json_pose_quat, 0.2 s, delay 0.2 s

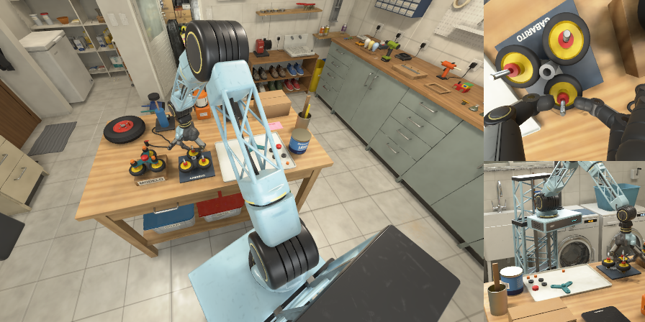R 754 -18 959, 0 0 -100, 76 65 0, 31, tips 0 -28 158, 30 123 158, 0 26 160, -30 123 158. Camera 4 160 1711, 54 -37 -76, -56 -83 0
{"arm": {"position": [0.754, -0.018, 0.959], "rotation": [0.001, -0.421, -0.907, 0.000], "gripper": 0.031, "thumb": [0.000, -0.028, 0.158], "index": [0.030, 0.123, 0.158], "middle": [0.000, 0.026, 0.160], "ring": [-0.030, 0.123, 0.158]}}

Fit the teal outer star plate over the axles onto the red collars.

{"arm": {"position": [0.753, -0.019, 1.004], "thumb": [0.000, -0.029, 0.158], "index": [0.030, 0.125, 0.156], "ring": [-0.030, 0.124, 0.157]}}
